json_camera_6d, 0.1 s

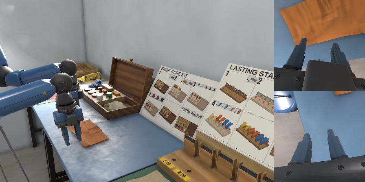R -241 182 897, 8 93 35, 83 -26 49, 35. L -286 106 1124, 7 93 37, 10 36 -93, 54. Base. Camera 548, 0 -95 -31
{"right": {"position": [-0.241, 0.182, 0.897], "rotation": [-0.545, -0.258, 0.798, 0.835, -0.255, 0.488], "gripper": 0.035}, "left": {"position": [-0.286, 0.106, 1.124], "rotation": [0.992, -0.100, 0.073, 0.104, 0.359, -0.927], "gripper": 0.054}, "base": [0.000, 0.000, 0.000]}

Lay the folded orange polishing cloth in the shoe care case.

{"right": {"position": [-0.240, 0.184, 0.887], "rotation": [-0.545, -0.253, 0.799, 0.836, -0.232, 0.497], "gripper": 0.038}, "left": {"position": [-0.277, 0.106, 1.120], "rotation": [0.970, -0.123, 0.211, 0.241, 0.338, -0.910], "gripper": 0.059}, "base": [0.000, 0.000, 0.000]}
